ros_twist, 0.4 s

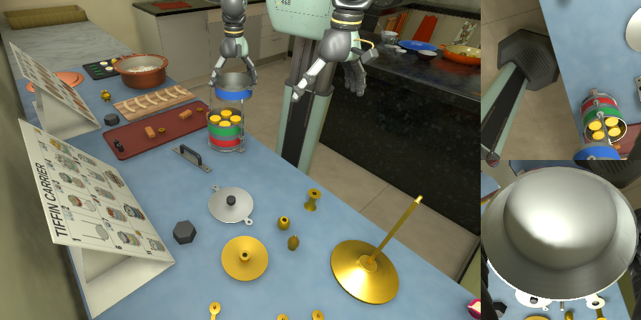R 368 -102 1091, 0 0 -100, -82 57 0, 126, tips 0 -79 143, 23 69 147, 0 74 145, -23 70 147. L 448 244 1182, -1 0 -100, 83 -56 0, 126, tips 0 85 139, 23 -84 140, 0 -84 140, -23 -84 140. Base. Camera 1028 399 1456, -61 -43 -67, -59 81 2

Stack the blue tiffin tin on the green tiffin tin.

right_twist: {linear: {x: 0.112, y: 0.013, z: -0.012}, angular: {x: -0.03, y: -0.03, z: 0.00}}
right_gripper: {position: 0.119}
right_thumb: {thumb_x: 0.000, thumb_y: 0.000, thumb_z: 0.000}
right_index: {index_x: 0.000, index_y: 0.000, index_z: 0.000}
right_middle: {middle_x: 0.000, middle_y: 0.000, middle_z: 0.000}
right_ring: {ring_x: 0.000, ring_y: 0.000, ring_z: 0.000}
left_twist: {linear: {x: 0.000, y: 0.000, z: 0.000}, angular: {x: 0.00, y: 0.00, z: 0.00}}
left_gripper: {position: 0.126}
left_thumb: {thumb_x: 0.000, thumb_y: 0.000, thumb_z: 0.000}
left_index: {index_x: 0.000, index_y: 0.000, index_z: 0.000}
left_middle: {middle_x: 0.000, middle_y: 0.000, middle_z: 0.000}
left_ring: {ring_x: 0.000, ring_y: 0.000, ring_z: 0.000}
cmd_vel: {linear: {x: 0.000, y: 0.000}, angular: {z: 0.000}}
